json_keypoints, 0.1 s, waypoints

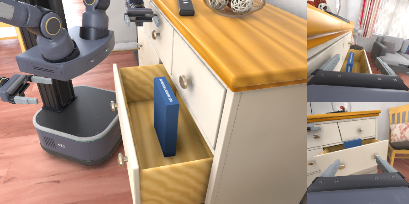R 195 -428 261, 96 28 -7, 28 -96 -5, 110. L 424 -41 408, 53 -84 -7, -84 -54 9, 110. Camera 826 -985 737, -29 76 -58, 94 35 0
{"right": {"points": [80.3, -461.6, 270.2, 177.0, -365.4, 264.5, 213.3, -490.0, 258.0]}, "left": {"points": [360.4, 60.7, 416.9, 369.5, -75.5, 414.4, 478.6, -5.9, 402.4]}}

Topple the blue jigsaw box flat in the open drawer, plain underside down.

{}
